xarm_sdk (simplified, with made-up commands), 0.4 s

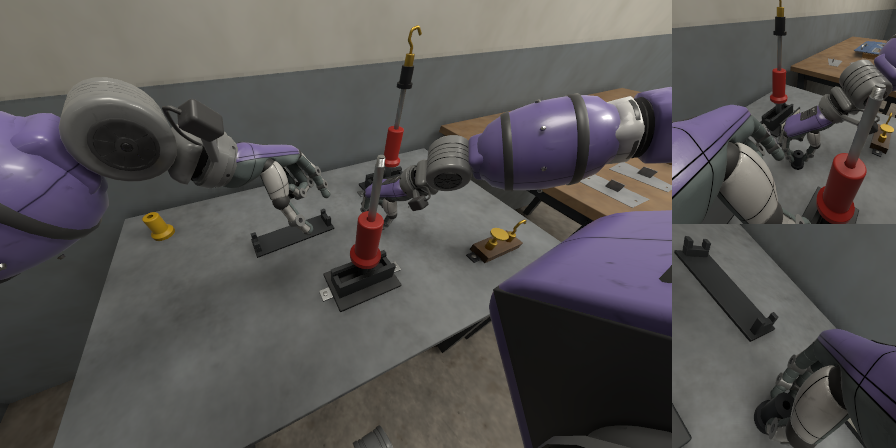R 485 -312 32, 0 0 -100, 94 34 0, 18, tips 15 28 124, 24 61 125, 6 61 125, -10 41 65. L 432 -134 195, -39 -42 -82, -70 71 -3, 44, tips 15 -6 124, 15 -87 125, 6 -44 74, -10 -40 66. Base. Camera 189 -39 426, 61 -33 -72, -48 -88 0
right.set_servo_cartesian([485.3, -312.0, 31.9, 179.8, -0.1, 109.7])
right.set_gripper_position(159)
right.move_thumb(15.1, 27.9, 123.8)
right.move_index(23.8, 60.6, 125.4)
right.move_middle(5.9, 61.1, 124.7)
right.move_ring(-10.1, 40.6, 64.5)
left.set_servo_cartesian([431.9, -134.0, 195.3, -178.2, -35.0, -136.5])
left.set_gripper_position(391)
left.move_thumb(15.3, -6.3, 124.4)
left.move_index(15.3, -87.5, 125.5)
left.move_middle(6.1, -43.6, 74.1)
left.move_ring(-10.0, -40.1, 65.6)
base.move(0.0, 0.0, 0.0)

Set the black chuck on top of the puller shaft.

right.set_servo_cartesian([485.6, -311.6, 69.8, 179.7, -0.1, 109.7])
right.set_gripper_position(19)
right.move_thumb(17.0, 48.8, 117.1)
right.move_index(21.7, 49.7, 121.5)
right.move_middle(6.0, 51.1, 120.7)
right.move_ring(-10.1, 40.6, 60.6)
left.set_servo_cartesian([431.7, -133.9, 195.2, -178.2, -35.0, -136.5])
left.set_gripper_position(392)
left.move_thumb(15.3, -6.1, 124.2)
left.move_index(15.0, -88.0, 125.5)
left.move_middle(6.1, -43.9, 74.3)
left.move_ring(-10.1, -40.8, 65.1)
base.move(-0.1, 0.0, 0.0)
